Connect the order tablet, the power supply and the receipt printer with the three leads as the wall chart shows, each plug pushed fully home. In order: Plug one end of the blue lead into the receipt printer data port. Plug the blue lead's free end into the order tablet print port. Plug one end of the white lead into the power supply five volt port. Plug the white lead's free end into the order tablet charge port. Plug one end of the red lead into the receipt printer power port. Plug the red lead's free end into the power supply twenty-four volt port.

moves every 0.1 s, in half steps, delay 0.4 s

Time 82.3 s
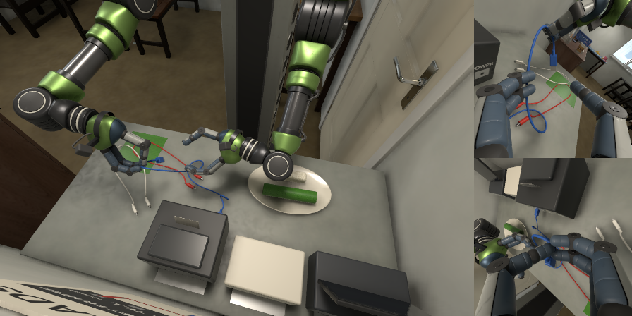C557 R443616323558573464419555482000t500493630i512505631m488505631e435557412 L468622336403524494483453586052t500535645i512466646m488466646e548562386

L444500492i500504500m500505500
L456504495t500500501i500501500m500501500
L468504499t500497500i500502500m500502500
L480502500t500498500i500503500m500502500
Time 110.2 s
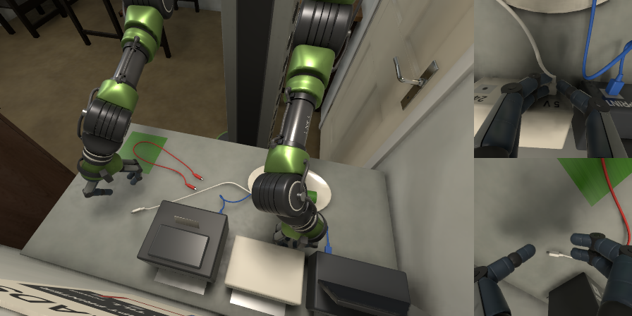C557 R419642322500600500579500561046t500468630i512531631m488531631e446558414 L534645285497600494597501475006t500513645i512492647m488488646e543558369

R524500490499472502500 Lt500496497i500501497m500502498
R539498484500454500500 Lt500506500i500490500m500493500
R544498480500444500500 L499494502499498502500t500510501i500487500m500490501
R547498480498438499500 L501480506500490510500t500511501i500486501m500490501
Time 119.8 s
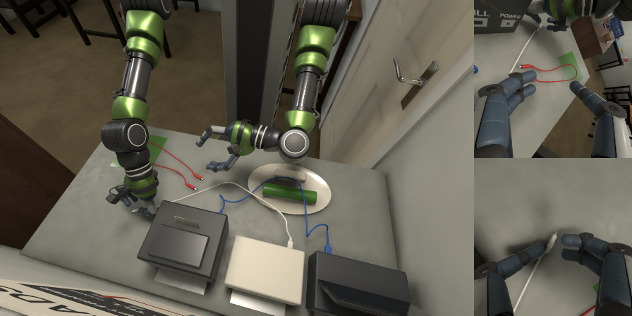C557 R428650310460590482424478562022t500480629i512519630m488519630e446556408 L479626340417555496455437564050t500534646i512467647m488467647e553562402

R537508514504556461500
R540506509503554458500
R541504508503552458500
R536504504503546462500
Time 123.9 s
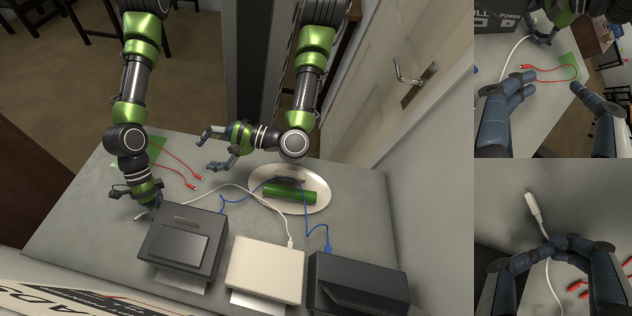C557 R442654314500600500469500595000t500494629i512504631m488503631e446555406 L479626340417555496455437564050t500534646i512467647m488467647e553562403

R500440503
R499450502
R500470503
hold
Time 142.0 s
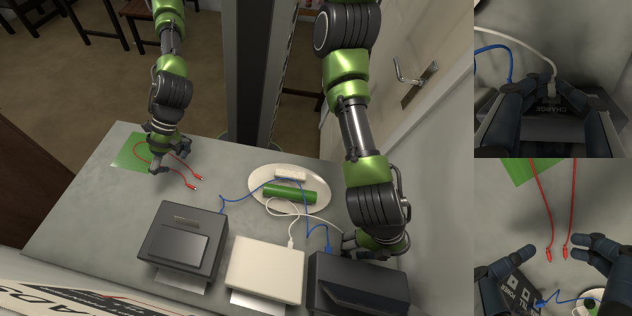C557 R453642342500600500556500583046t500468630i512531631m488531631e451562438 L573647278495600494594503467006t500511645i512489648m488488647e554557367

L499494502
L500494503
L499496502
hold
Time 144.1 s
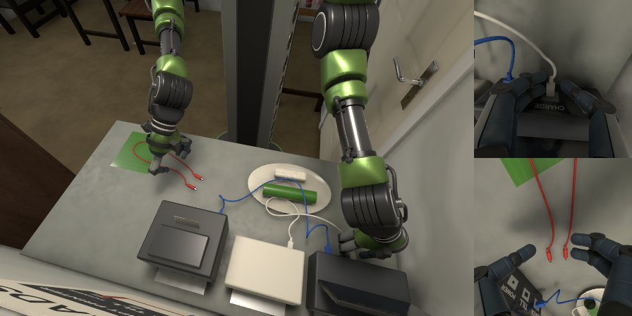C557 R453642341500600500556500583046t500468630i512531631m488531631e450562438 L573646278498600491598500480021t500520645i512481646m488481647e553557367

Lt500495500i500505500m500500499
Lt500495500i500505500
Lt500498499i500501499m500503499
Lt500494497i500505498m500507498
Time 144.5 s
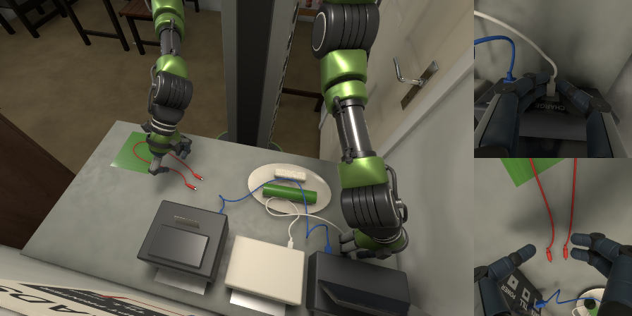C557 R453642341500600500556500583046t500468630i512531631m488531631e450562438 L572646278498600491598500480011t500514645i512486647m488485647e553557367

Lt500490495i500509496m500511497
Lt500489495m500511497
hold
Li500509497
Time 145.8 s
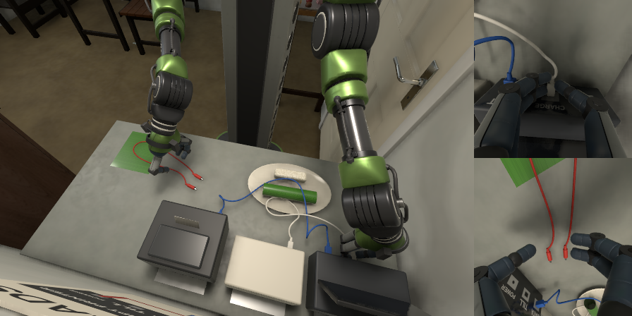C557 R453642342500600500556500583046t500468630i512531631m488531631e450562438 L572646278497600491597501478006t500510645i512489647m488486647e553557367

L499496482499508502500
L499496482499506502500
hold
L498494489
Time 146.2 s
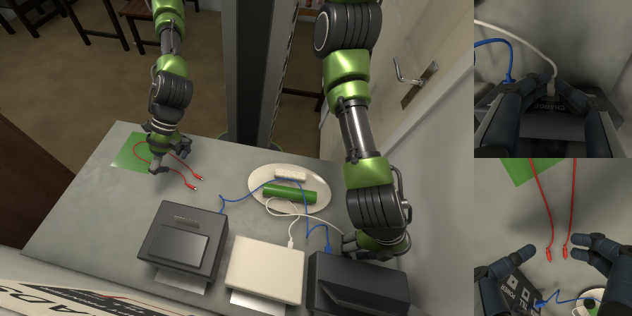C557 R453642342500600500555500583046t500468630i512531631m488531631e451562438 L573646278495600493596503472005t500510645i512489647m488486647e554557366

L498494493
L498496496
L498496499
L498496499
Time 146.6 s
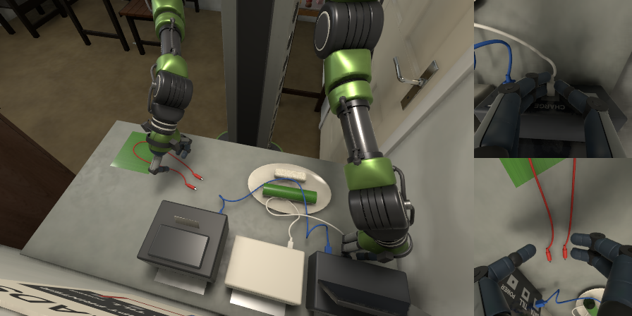C557 R453642342500600500556500583046t500468630i512531631m488531631e451562438 L573647277494600494595504469005t500510645i512489647m488486647e554556365

L498496499
hold
hold
L501498498t500486493i500513494m500513495
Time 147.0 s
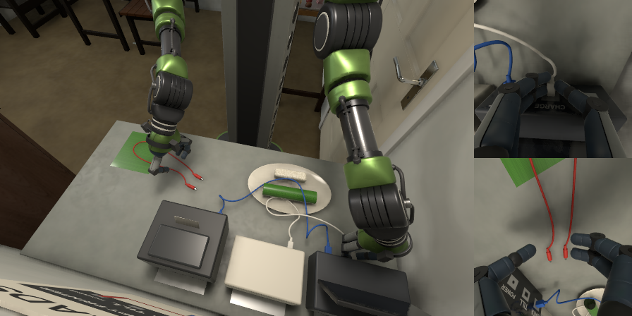C557 R453642341500600500556500583046t500468630i512531631m488531631e451562438 L573646278494600494595504469005t500510645i512489647m488486647e554557366

Lt500495497i500505497m500506497
L503498500t500506500i500496499m500498499
Lt500510501i500493500m500495500
L499498502497494498500t500511501i500492500m500495500
L496498505498488496500t500507501
L494496508496484495500t500502500i500498500m500499500
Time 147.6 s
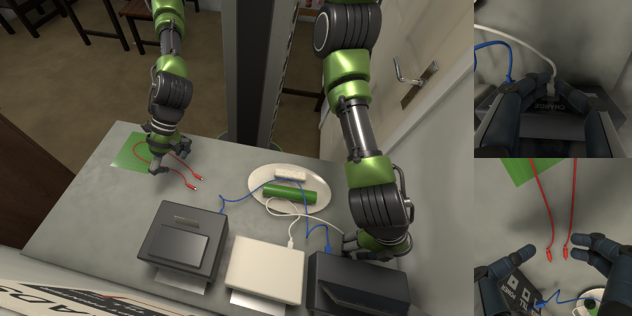C557 R453642342500600500556500583046t500468630i512531631m488531631e450562438 L573646278494600493595504469007t500511644i512488647m488485647e554557367

L496496509496482495500
Lt500499500
hold
L499498502500498500500
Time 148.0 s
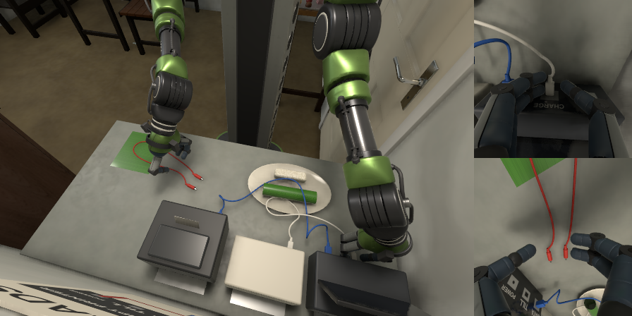C557 R453642341500600500556500583046t500468630i512531631m488531631e450562438 L573646278495600492596503472023t500521645i512481646m488481646e554557367

Lt500496500i500504500m500504500
Lt500495500
Li500504500m500505500
Lt500495500i500504500m500505500
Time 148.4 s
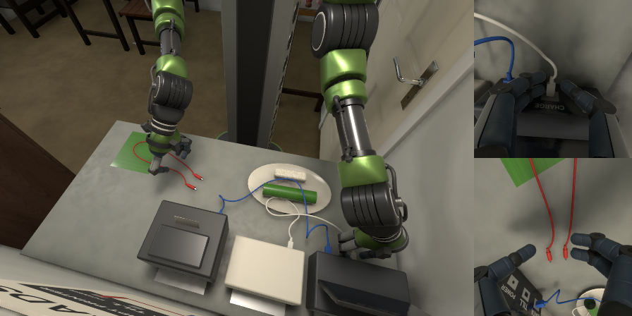C557 R453642342500600500556500583046t500468630i512531631m488531631e450562438 L573646278498600490598500479022t500520645i512481646m488481646e553557367

Lt500495500i500504500m500499500
Lt500495500i500504500m500499500
Lt500495500i500505500
Lt500501500i500502500
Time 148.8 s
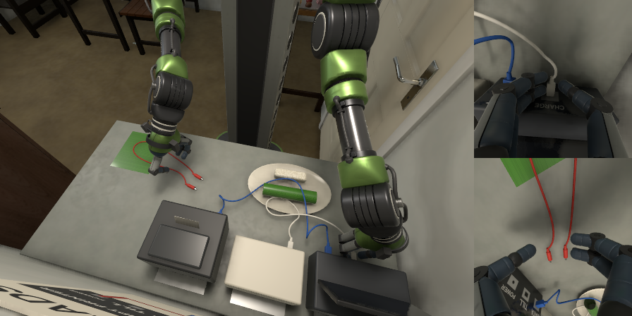C557 R453642341500600500556500583046t500468630i512531631m488531631e450562438 L572646278498600491598500479014t500516645i512485646m488484647e553557367

Lt500496498i500503499m500505499
Lt500491496i500507497m500509497
Lt500488495i500509496m500511497
hold
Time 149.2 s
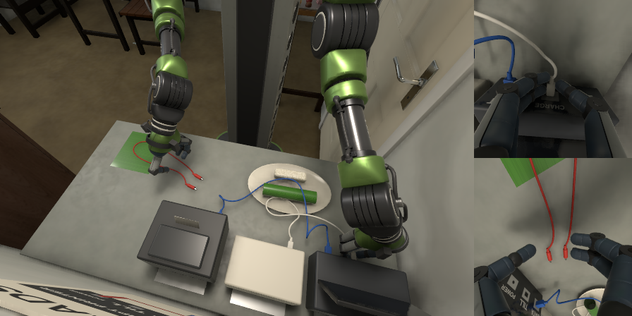C557 R453642341500600500556500583046t500468630i512531631m488531631e450562438 L573646278498600491598500479009t500511646i512488647m488483647e553557367

Lm500509497
hold
hold
L500498500500502500500t500484493i500512495m500513495
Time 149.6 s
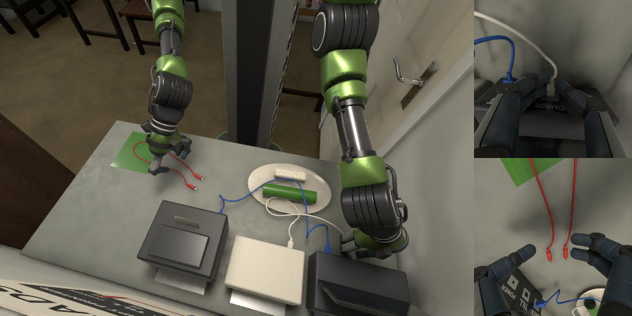C557 R453642341500600500556500583046t500468630i512531631m488531631e450562438 L572646278498600491598500479007t500510645i512488646m488485647e553557367

L500498497500506503500t500481490i500515493m500516493
L500498493500508503500
L501498491500510503500
L499498487499510502500
L499496484499510502500
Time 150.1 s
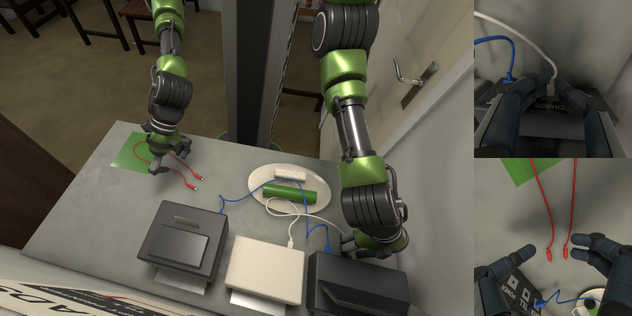C557 R453642341500600500556500583046t500468630i512531631m488531631e450562438 L572646278498600491598500479006t500510645i512489646m488485647e553557367

L497496483499508502500
L497496480498508503500
hold
L497494483496504502500
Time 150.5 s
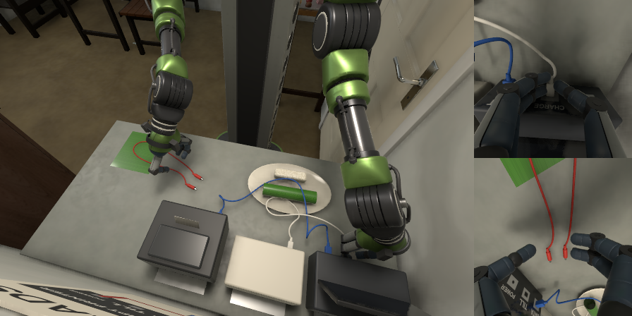C557 R453642342500600500556500583046t500468630i512531631m488531631e450562438 L573646278496600492597502474005t500509644i512488646m488485647e553557366

L498494486
L499494492
L498494496
L497494500
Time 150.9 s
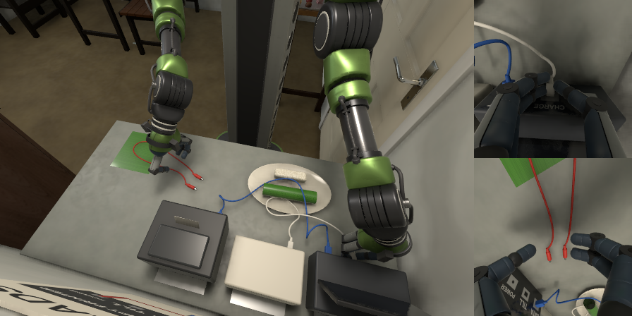C557 R453642342500600500555500583046t500468630i512531631m488531631e451562438 L573647278494600493595503470005t500509644i512488646m488485646e554557366

hold
L498496499
hold
hold
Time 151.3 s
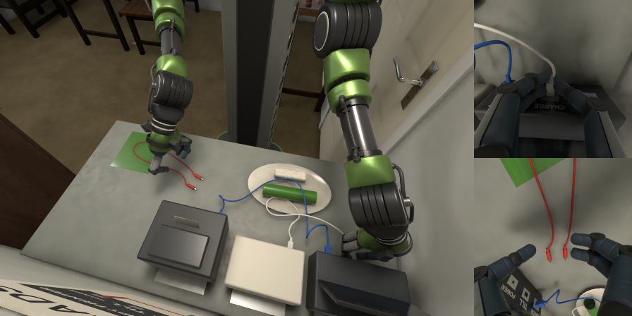C557 R453642342500600500556500583046t500468630i512531631m488531631e451562438 L573646278494600492595504469005t500509644i512488646m488485646e554557367

R498520503t500509500i500491500m500491500 Lt500485492i500514494m500514494
R498542503t500512500i500488500m500488500 Lt500496497i500505497m500506497
R498560503t500512500i500488500m500488500 Lt500509501i500494500m500496500
R499564502t500502499i500499499m500499499 L498494499t500513501i500490500m500493500
R499558502t500504498i500497499m500497499 L499478504t500514502i500489501m500492501
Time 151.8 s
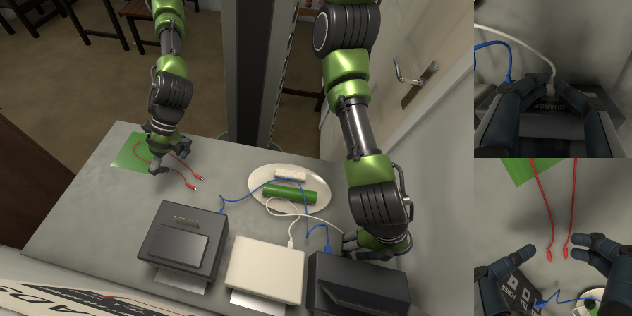C557 R453642341500600500556500583046t500468630i512531631m488531631e450562438 L573646278494599492595503469005t500509644i512488646m488485646e554557368

R499546502t500501500i500499500m500499500 L503460512t500508501i500494501
R499532504t500504499i500497499m500496499 L506446519i500498500m500498500
R499522504t500504499i500496499m500496499 L506440519
R499512502t500502500i500497500m500497500 L505440521
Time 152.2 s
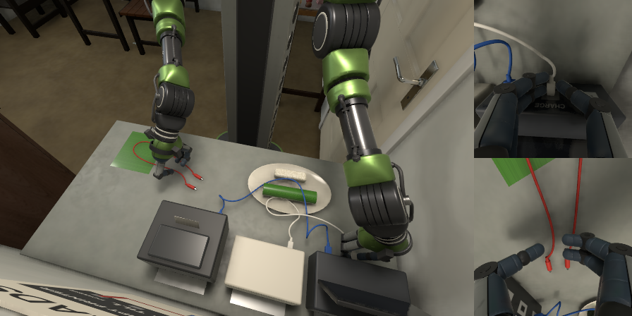C557 R452650342500600501556500583023t500480630i512520631m488520631e451562435 L573646277494599491595503469015t500516645i512484646m488483646e554557368

Ri500499500m500499500 L504444518
Rt500502500i500498500m500498500 L503460512
Rt500504498i500497499m500496499
hold
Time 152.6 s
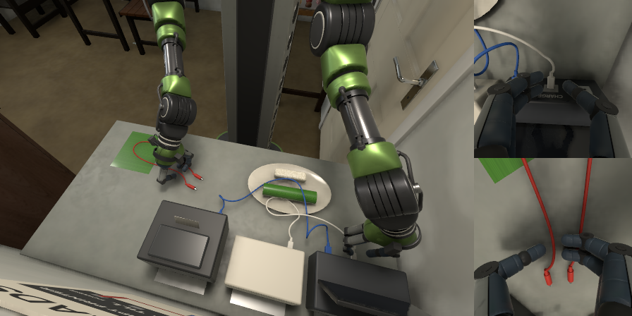C557 R452657342500600500556500583018t500483629i512518630m488518630e451562433 L574639279494599491595503469028t500524646i512478647m488478647e554559373

Rt500498502i500500501m500500501
hold
Ri500501501
Rt500503501i500496500m500495500
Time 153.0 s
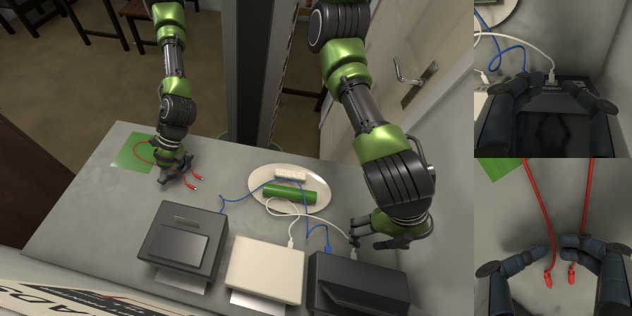C557 R452658342500600500556500583013t500485628i512516630m488515630e451562432 L574631282494599491595503469028t500524646i512478646m488478647e553560377

Ri500495500m500495500
Rt500504501m500495500
Rt500504501i500495500m500495500
Rt500504501i500495500m500495500
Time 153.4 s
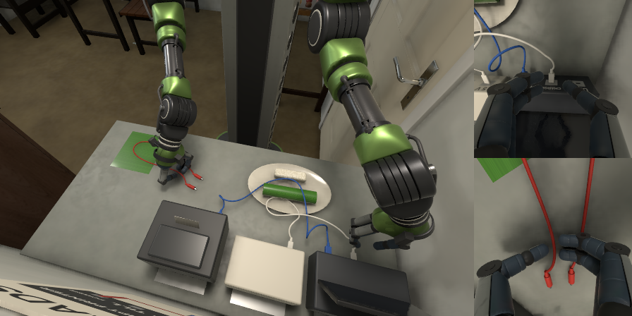C557 R452658341500600500556500583012t500486628i512515630m488515631e451562432 L574631282494599491595503469028t500524646i512478646m488478647e553560377

Rt500504501i500495500m500495500
Rt500505500i500495500m500495500 L487496511498496506500t500508500i500491500m500491500
R501502506t500501500i500494500m500494499 L465496521494492515500t500512500i500488500m500488500
R501502506t500500499i500494499m500493499 L438494534490484527500t500510500
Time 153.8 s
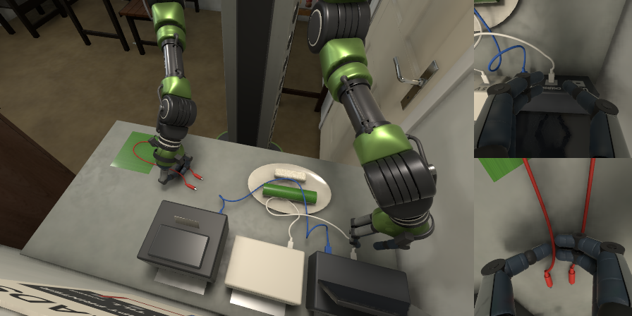C557 R452658341500600500556500583002t500490629i512510631m488509631e451562432 L574631281494599491595503469028t500524646i512478646m488478647e553560377

Ri500493499m500498499 L414494546489476539500
R499500504t500503499i500498498m500498498 L398494555489470549500
Rt500506497i500497497m500497497 L393494558491466553500
R498498503t500508496i500496496m500495496 L394492557494462555500
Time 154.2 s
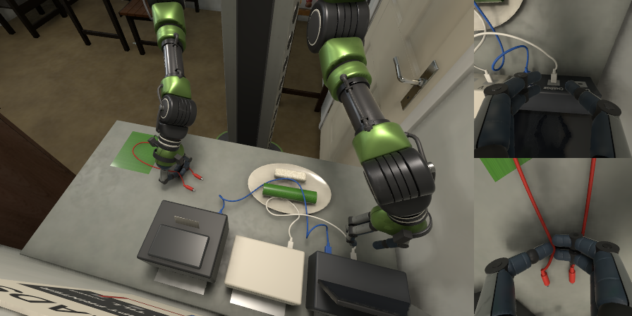C557 R452657341500600500556500583000t500492630i512507632m488507632e451562432 L572631283491599490595506471041t500530646i512472647m488472647e553560378

R499496502 L396492555499460556500
R499492502 L397494553503460557500
R500488503 L398494555507460555500
R500482503 L400494553514460552500
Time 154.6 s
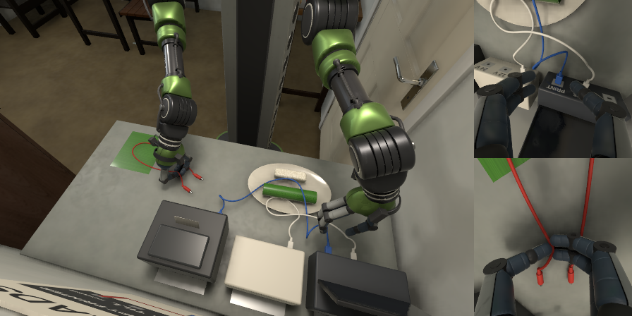C557 R452657342500600500556500583000t500491630i512505631m488505631e451562432 L554630292466592479594532487051t500535646i512466646m488466647e552562393

R502476501 L400494553518458550500
R500466500497498500500 L401494551523458549500
R500454500 L401496551527458547500
R493440502490494503500 L401494551531460545500
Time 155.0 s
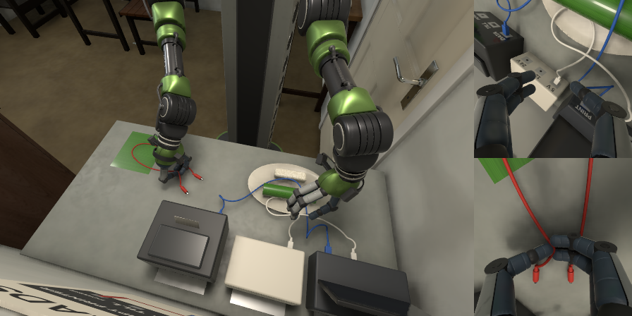C557 R452656342500600500556500583000t500492629i512505631m488505631e451562433 L536629300445578469579560509052t500535646i512466646m488466647e552562402

R482428501479486505500 L401494551537462542500
R462420502467480508500 L400494553541462539500
R444420499459474509500 L398494552546464536500
R432426498456474510500 L395494552550466534500
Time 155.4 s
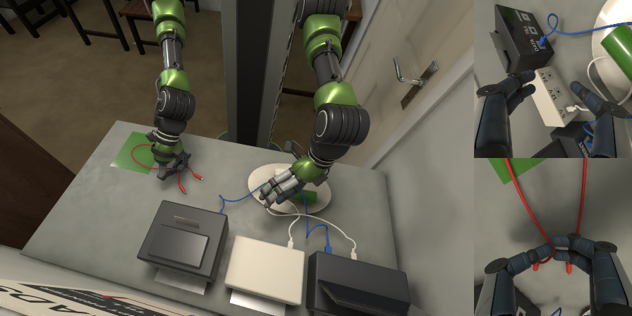C557 R452651342500600499555501583000t500492629i512505631m488505631e451562436 L521628307434566464558575532052t500535646i512466646m488466647e552562407

R434436496461476509500 L393492551552468531500
R444448496470482508500 L392492553556470526500
R455462497478486506500 L388492555558472522500
R470474498485492504500 L388494555559476518500
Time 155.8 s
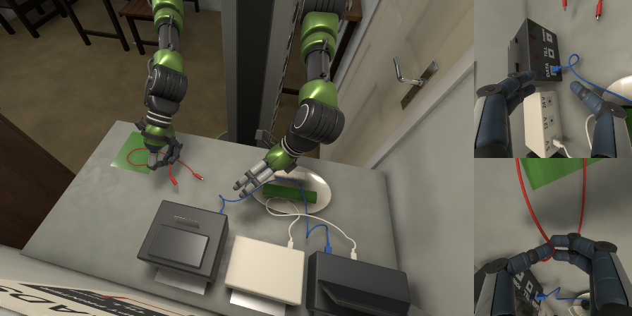C557 R447639341497599484546516587000t500492629i512505631m488505631e449562448 L503627316429559462530575560052t500535646i512466646m488466647e554562409

L390492553558480515500
L400492549551486512500
L416492540543490509500
L440494528530494507500
